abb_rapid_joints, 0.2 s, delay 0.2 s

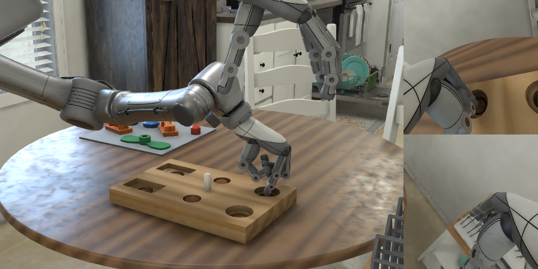R joints 84 93 -56 105 -102 91 -119, 562 -412 328, -1 0 -100, 87 -50 -1, 104, tips 9 -10 133, 25 112 135, 7 113 135, -11 113 131. L joints 61 13 -53 80 35 -73 39, 731 -90 38, 0 0 -100, -88 47 0, 0, tips 22 -48 87, 19 -51 134, 7 -47 80, -11 -43 71. Torso joints 602. Base. Camera 242 -993 470, 34 89 -30, 93 -36 -1
T_ROB_R: MoveAbsJ [83.5,93.0,-55.8,105.2,-101.7,91.0,-119.2], vmax, fine, tool0;
T_ROB_R: g_MoveTo 103.7;
T_ROB_R: Set_thumb [8.8,-10.0,133.1];
T_ROB_R: Set_index [24.9,112.2,134.9];
T_ROB_R: Set_middle [6.5,112.7,135.3];
T_ROB_R: Set_ring [-11.4,113.1,131.3];
T_ROB_L: MoveAbsJ [61.4,13.5,-52.7,80.3,34.8,-72.9,39.4], vmax, fine, tool0;
T_ROB_L: g_MoveTo 0.0;
T_ROB_L: Set_thumb [22.5,-47.6,86.6];
T_ROB_L: Set_index [18.6,-51.2,134.3];
T_ROB_L: Set_middle [6.6,-47.1,80.3];
T_ROB_L: Set_ring [-10.8,-43.4,71.2];
Set_torso [601.6];
Set_base [0.0,0.0,0.0];

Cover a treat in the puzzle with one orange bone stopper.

T_ROB_R: MoveAbsJ [83.7,93.0,-55.7,105.0,-101.6,91.2,-119.4], vmax, fine, tool0;
T_ROB_R: Set_thumb [8.8,-9.9,133.1];
T_ROB_L: MoveAbsJ [65.3,15.0,-51.3,82.9,38.3,-77.0,40.3], vmax, fine, tool0;
T_ROB_L: Set_thumb [22.7,-47.7,86.7];
T_ROB_L: Set_index [19.0,-52.0,134.4];
T_ROB_L: Set_ring [-10.8,-43.4,71.1];
Set_torso [600.0];
Set_base [0.2,0.1,0.0];
